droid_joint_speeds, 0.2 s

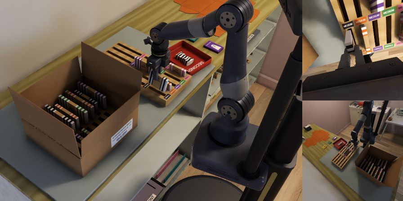R joints 15 20 100 0 60 -1, 419 -94 139, 0 0 -100, -24 -97 0, 14. Torso joints 582. Base. Camera 66 1012 1121, 23 -68 -70, -93 -37 6

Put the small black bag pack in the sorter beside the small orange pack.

[0.01, 0.00, 0.05, -0.01, -0.10, 0.00, 0.91, 0.000, 0.000, 0.000, 0.00]
